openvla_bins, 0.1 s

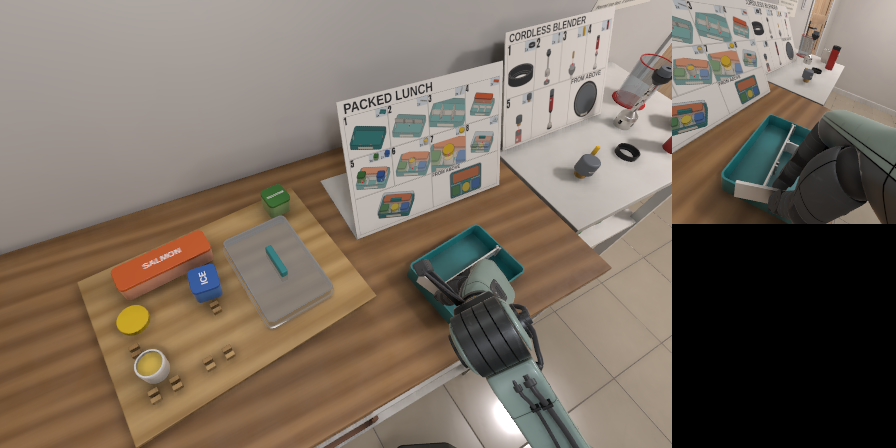R 197 121 695, -27 30 92, 80 -46 39, 0, tips 20 46 149, 22 64 151, 8 53 78, -13 51 69. Camera 1605, 8 -59 -80

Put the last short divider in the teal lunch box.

145 126 134 127 136 139 0 128 128 128 128 128 128 128 128 128 128 128 128
